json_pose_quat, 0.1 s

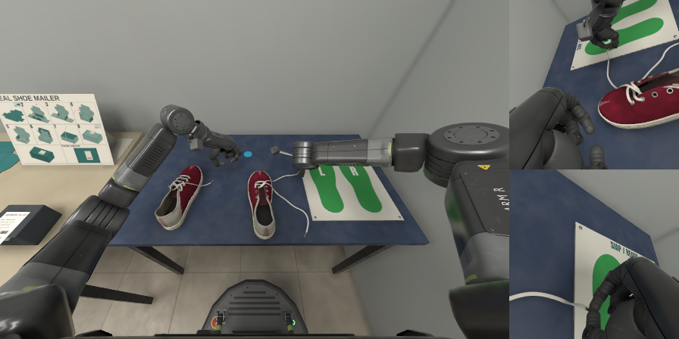R 555 -205 55, -5 -12 -99, 89 -45 1, 0, tips 17 39 107, 19 51 109, 7 45 65, -10 42 57, -21 41 52. L 509 94 159, -8 -4 -100, -46 89 0, 6, tips 18 -32 107, 18 -62 108, 6 -44 74, -10 -40 66, -21 -39 59. Base. Head 0 46. Camera 101 0 602, 65 0 -76, 0 -100 0
{"right": {"position": [0.555, -0.205, 0.055], "rotation": [0.040, 0.849, 0.525, -0.053], "gripper": 0.000, "thumb": [0.017, 0.039, 0.107], "index": [0.019, 0.051, 0.109], "middle": [0.007, 0.045, 0.065], "ring": [-0.010, 0.042, 0.057], "little": [-0.021, 0.041, 0.052]}, "left": {"position": [0.509, 0.094, 0.159], "rotation": [0.044, 0.238, -0.970, 0.009], "gripper": 0.006, "thumb": [0.018, -0.032, 0.107], "index": [0.018, -0.062, 0.108], "middle": [0.006, -0.044, 0.074], "ring": [-0.010, -0.040, 0.066], "little": [-0.021, -0.039, 0.059]}, "base": [0.000, 0.000, 0.000], "head": [-0.001, 0.800]}

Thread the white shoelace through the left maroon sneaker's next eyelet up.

{"right": {"position": [0.545, -0.203, 0.048], "rotation": [0.032, 0.892, 0.448, -0.045], "thumb": [0.018, 0.044, 0.104], "index": [0.020, 0.046, 0.105], "middle": [0.006, 0.045, 0.065], "ring": [-0.010, 0.043, 0.058], "little": [-0.021, 0.041, 0.053]}, "left": {"position": [0.509, 0.095, 0.160], "ring": [-0.010, -0.040, 0.065]}}
